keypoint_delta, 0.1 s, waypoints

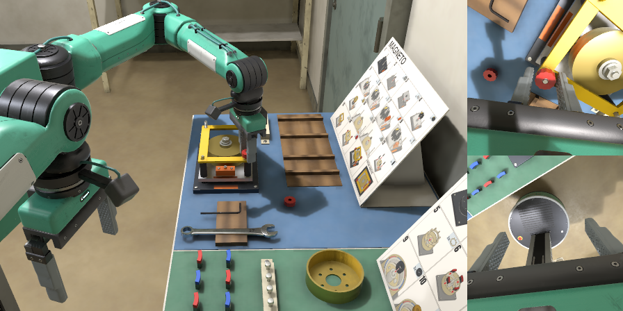R -202 446 427, 0 100 0, -32 0 -95, 110. L 19 644 949, 0 100 0, -37 0 93, 33. Base. Camera 731, -1 57 82, 100 2 0

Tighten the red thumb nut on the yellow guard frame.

R500500499500500501500500501 L500500500487501493513501508 B500499500
